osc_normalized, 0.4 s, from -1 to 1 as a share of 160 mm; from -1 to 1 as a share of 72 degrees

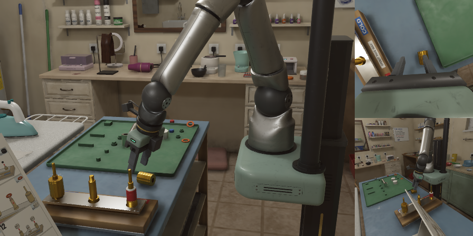R 403 270 78, 33 -11 -94, -33 -95 0, 48. Base. Camera 48 1176 538, 24 -92 -32, -97 -24 -3

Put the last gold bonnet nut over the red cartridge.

[-0.150, -0.135, -0.058, -0.004, -0.020, 0.090, 0.13, 0.000, 0.000, 0.000]
